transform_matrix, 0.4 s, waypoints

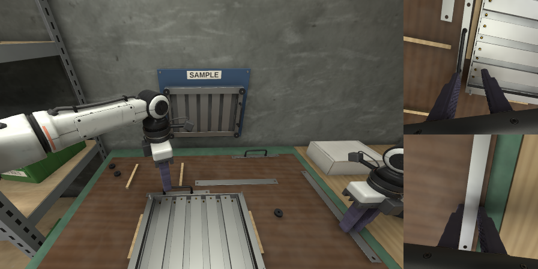R 292 -522 27, 0 0 -100, -25 -97 0, 25. L 539 -15 110, 0 0 -100, -100 -9 0, 40. Base. Camera 157 -25 506, 82 -24 -52, -28 -96 0
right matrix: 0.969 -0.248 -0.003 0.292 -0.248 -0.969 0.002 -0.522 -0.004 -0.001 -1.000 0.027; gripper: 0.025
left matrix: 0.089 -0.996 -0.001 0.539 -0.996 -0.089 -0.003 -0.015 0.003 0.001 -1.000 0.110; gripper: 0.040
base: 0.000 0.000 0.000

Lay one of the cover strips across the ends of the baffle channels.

right matrix: 0.999 -0.054 -0.001 0.295 -0.054 -0.999 0.002 -0.473 -0.001 -0.002 -1.000 0.082; gripper: 0.000
left matrix: 0.089 -0.996 0.000 0.539 -0.996 -0.089 -0.003 -0.015 0.003 0.000 -1.000 0.110
